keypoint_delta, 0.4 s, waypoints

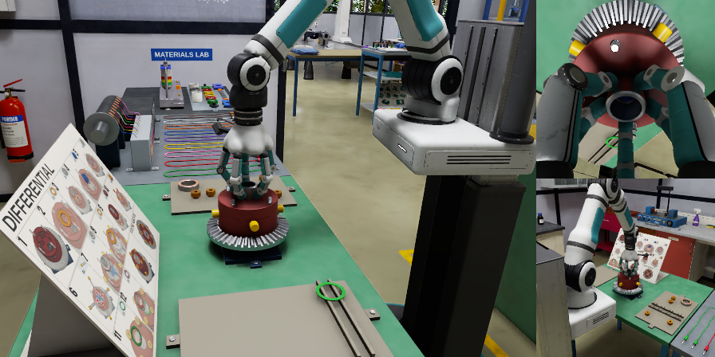R -35 378 880, 0 100 -1, 99 -1 -12, 39, tips 0 -28 146, 27 -8 147, 16 22 147, -16 22 147, -26 -9 147. Base. Camera 513, 1 37 93, 100 -2 0

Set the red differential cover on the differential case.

R501501500487500503512501499t500493500i505498500m503505499r496506500l492498500 B500500500
